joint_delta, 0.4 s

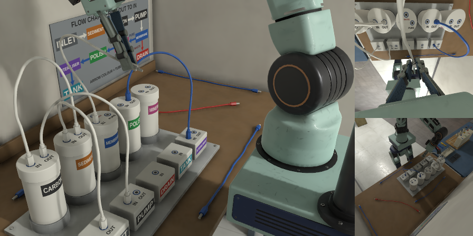R joints 23 24 30 91 -15 87 -6, 442 -27 349, -31 -10 -94, 29 -96 0, 14. Torso joints 434. Base. Camera -51 606 626, 43 -77 -48, -87 -50 1

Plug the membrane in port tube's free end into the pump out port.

R579429547701478246232486
